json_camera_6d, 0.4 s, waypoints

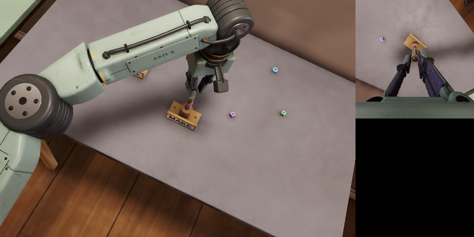R 46 -76 771, -18 41 89, -95 16 -26, 17. Camera 818, 17 -41 -89
{"arm": {"position": [0.046, -0.076, 0.771], "rotation": [0.247, 0.897, -0.366, -0.953, 0.156, -0.259], "gripper": 0.017}}

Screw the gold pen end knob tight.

{"arm": {"position": [0.045, -0.076, 0.771], "rotation": [0.902, 0.431, -0.024, -0.396, 0.802, -0.448], "gripper": 0.018}}
